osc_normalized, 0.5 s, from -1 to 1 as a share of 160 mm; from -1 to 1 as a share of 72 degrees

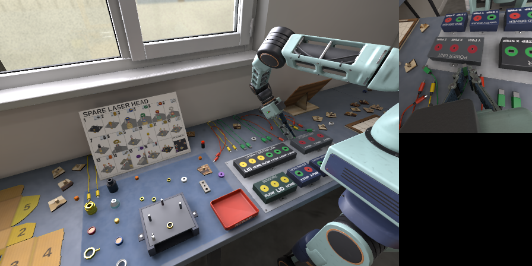R 418 -105 24, -64 -28 -71, -39 92 -1, 13. Base. Camera -118 592 587, 76 -32 -57, -41 -91 -4

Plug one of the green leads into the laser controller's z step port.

[0.034, 0.027, 0.141, 0.055, 0.047, 0.081, 1.00, 0.000, 0.000, 0.000]
